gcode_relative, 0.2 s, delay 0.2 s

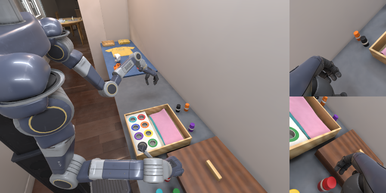R 411 -297 86, 0 -1 -100, 97 25 0, 48, tips 15 16 124, 23 79 125, 6 79 125, -10 41 66, -22 39 60. L 586 288 178, 0 0 -100, -96 27 0, 36, tips 15 -22 124, 21 -72 125, 4 -72 125, -13 -72 122, -27 -74 109. Base. Camera 212 -505 750, 29 72 -63, 93 -38 -1

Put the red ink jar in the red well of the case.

T1 G91 G1 X0.1 Y0.4 Z-7.1 A0.0 B0.0 C0.0 S38.8
T1 M100 (thumb) 0.0 -0.9 0.6
T1 M100 (index) 0.0 -0.6 0.5
T1 M100 (middle) 0.0 -0.5 0.5
T1 M100 (ring) 0.0 0.0 0.8
T1 M100 (little) -0.5 0.0 1.6
T2 G91 G1 X0.0 Y0.0 Z0.0 A0.0 B0.0 C0.0 S35.9
